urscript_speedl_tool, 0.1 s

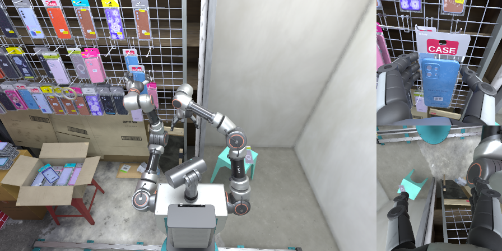R -17 830 885, 0 100 0, -100 0 1, 126, tips 0 -75 145, 23 74 147, 0 74 147, -23 74 147. L -286 607 1063, -5 -5 100, 100 0 5, 83, tips 0 52 145, 23 -48 147, 0 -48 146, -23 -48 147. Base. Camera 1995, 0 68 73, 100 0 0

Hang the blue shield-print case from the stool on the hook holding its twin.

speedl(in_tool([0.000, 0.000, 0.000, 0.00, 0.00, 0.00]), a=5) # right
rq_move(0) # right
set_thumb([0.000, 0.000, 0.000]) # right
set_index([0.000, 0.000, 0.000]) # right
set_middle([0.000, 0.000, 0.000]) # right
set_ring([0.000, 0.000, 0.000]) # right
speedl(in_tool([-0.003, -0.183, 0.075, -0.11, -0.17, -0.02]), a=5) # left
rq_move(118) # left
set_thumb([0.000, 0.000, 0.000]) # left
set_index([0.000, 0.000, 0.000]) # left
set_middle([0.000, 0.000, 0.000]) # left
set_ring([0.000, 0.000, 0.000]) # left
set_base([0.000, 0.000, 0.00])
